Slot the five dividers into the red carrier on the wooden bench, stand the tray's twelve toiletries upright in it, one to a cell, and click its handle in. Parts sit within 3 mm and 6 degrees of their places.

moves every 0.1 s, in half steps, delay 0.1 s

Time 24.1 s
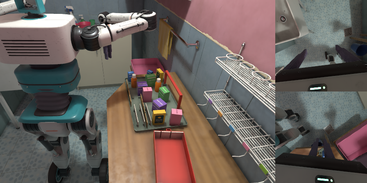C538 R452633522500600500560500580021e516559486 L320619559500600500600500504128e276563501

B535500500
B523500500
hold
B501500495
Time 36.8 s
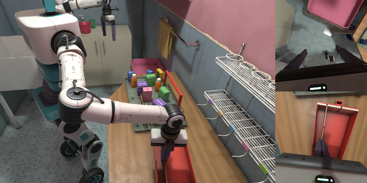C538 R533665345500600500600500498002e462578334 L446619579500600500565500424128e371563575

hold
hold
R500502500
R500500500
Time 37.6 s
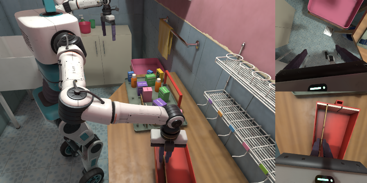C538 R533665345500600500600500498015e461578334 L446619579500600500565500424128e371563575

R497462506
R492452518500500500506e484502495
R477458546500498500500
R464470573500496500500
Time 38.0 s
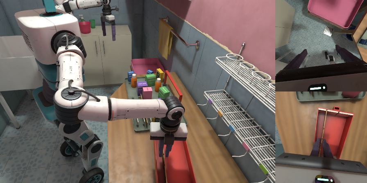C538 R531656350501600500600499499021e458577333 L446619579500600500565500424128e371563575

R457482589499496503500e486498496
R454488592501496502500e492502498
R458490595501496502500e505500502
R459492597501496502500e519498506
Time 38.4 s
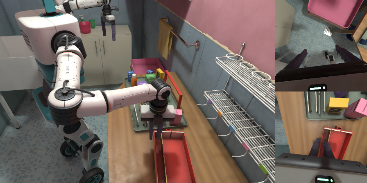C538 R521653370500600499600500502021e457577333 L446619579500600500565500424128e371563575

R465492600501494502500e528494506
R467492599501494502500e540494511
R474490600503494501500e550496517
R478490600503494501500e564494527
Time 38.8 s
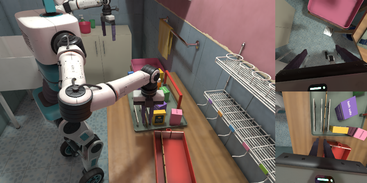C538 R515651392501600500600499506021e465576335 L446619579500600500565500424128e371563575

R482490602501496502500e578490536
R487490604500496500500
R494490603500494500500
R497490601503494501500
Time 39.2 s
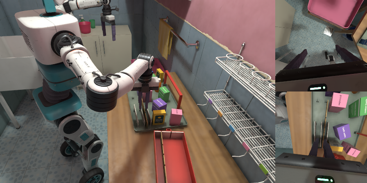C538 R512649414501600499600500510021e484573345 L446619579500600500565500424128e371563575

R500492590503496501500
R501492579503496501500
R502492560502496499500
R503496539
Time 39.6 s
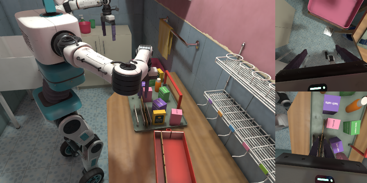C538 R512647431500600500599500513021e497570358 L446619579500600500565500424128e371563575

R501498520
hold
hold
hold
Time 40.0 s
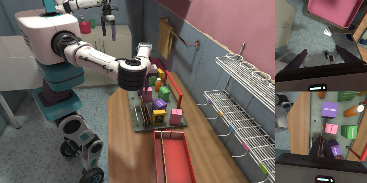C538 R512647434501600500599499513021e499569360 L446619579500600500565500424128e371563575

hold
R500510500
R500522500
R500540500
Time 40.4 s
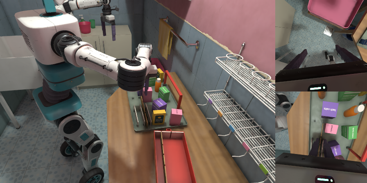C538 R512649434501600500599499513021e499570360 L446619579500600500565500424128e371563575

R500556500
R500562500e511504512
R500560500e510504515
R500544500e508504511
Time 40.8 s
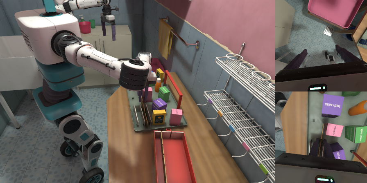C538 R512662434500600500599500513021e501571363 L446619579500600500565500424128e371563575

R497528499501500502500
R500512500
hold
hold
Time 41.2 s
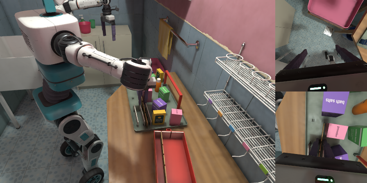C538 R512665433500600500599500513021e502572364 L446619579500600500565500424128e371563575

R500498500500500500479
hold
hold
hold
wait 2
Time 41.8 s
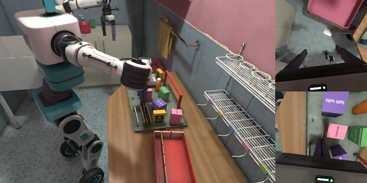C538 R512665434500600500599500513002e502571364 L446619579500600500565500424128e371563575

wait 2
R500492500
R500478500
R500458500
R500440500
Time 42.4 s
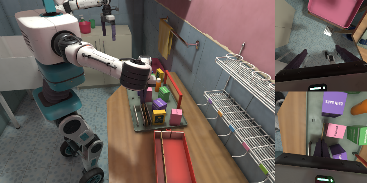C538 R512660433500600500599500513002e501571362 L446619579500600500565500424128e371563575

R500420500
R502410495499500498500
R515424469500502496500
R528446438501504493500
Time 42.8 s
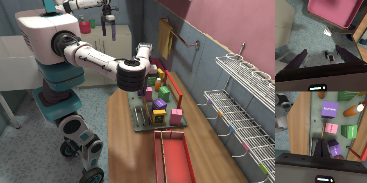C538 R513643431502600501599498513002e496569357 L446619579500600500565500424128e371563575

R535474416500504491500
R541494406500504487500
R543502402499506485500
R543502402499506485500e425524452
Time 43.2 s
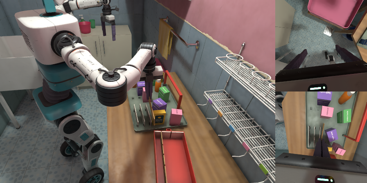C538 R522640411511599502599489509002e481573343 L446619579500600500565500424128e371563575

R541502403500506487500e423530457
R541502403500506487500
R541502403500506487500
R543500402500506487500
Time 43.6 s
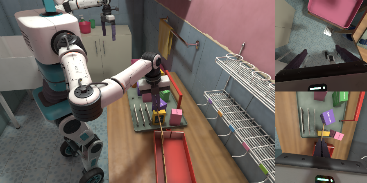C538 R531640390520598501598480505002e465578335 L446619579500600500565500424128e371563575

R543500402499508485500e440516482
R541502403499508485500e448518487
R541506403499506485500e454514490
R540512409500506487500e465508494
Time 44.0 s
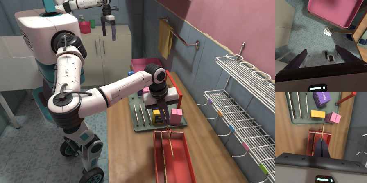C538 R540641369531595500595469500002e453581332 L446619579500600500565500424128e371563575

R526534439500504491500e478510498
R514556470e488512499
R506554490498500496500
R501536497
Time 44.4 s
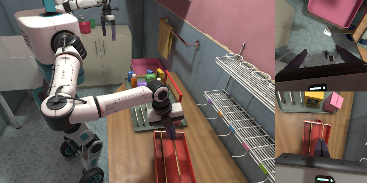C538 R544650360535594499594465499002e450583332 L446619579500600500565500424128e371563575

R498518501
R498508501
hold
hold
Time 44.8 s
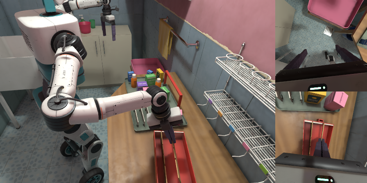C538 R544653360535594499594465499002e450583332 L446619579500600500565500424128e371563575

hold
R500502500
R501504497
R501508497
R500508500
R498508501
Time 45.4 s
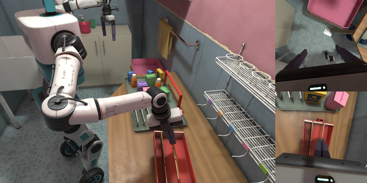C538 R544654359535594499594465499002e450583332 L446619579500600500565500424128e371563575

R498506501
R500506500
R500506500
hold
hold
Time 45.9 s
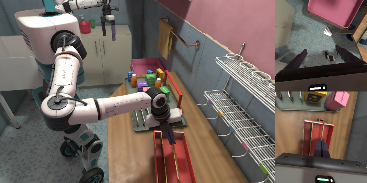C538 R544654360536593499593464499002e450583332 L446619579500600500565500424128e371563575

hold
R497506499
R496508500
R496508500500500504500
R499508498500500516500
R504504498501500527500
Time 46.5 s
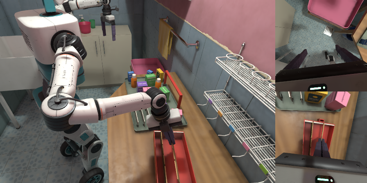C538 R543655360532595500595468499002e453582332 L446619579500600500565500424128e371563575

R504506500499500532500
R506506499499500532500
R506506499499500532500
R507504501500500530500
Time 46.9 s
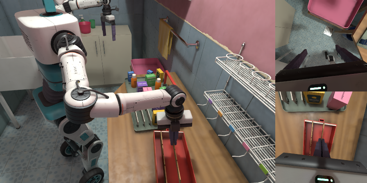C538 R545656359507600500600493499002e469578337 L446619579500600500565500424128e371563575

R504502500500500516500
hold
hold
hold
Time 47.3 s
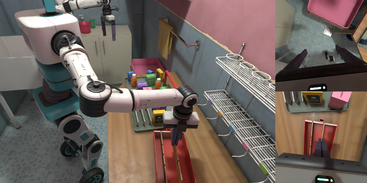C538 R545656359500600500600500499002e474576339 L446619579500600500565500424128e371563575

R501508502
R501520502e504506503
R500534500e506506503
R502542499e509500504
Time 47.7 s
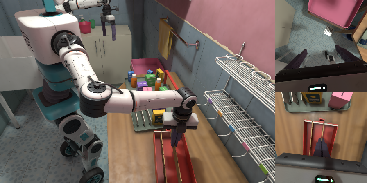C538 R545660360500600500600500499002e475577340 L446619579500600500565500424128e371563575

R500536500e509498504
R500524500500500500513e506498503
R500510500e504502503
hold
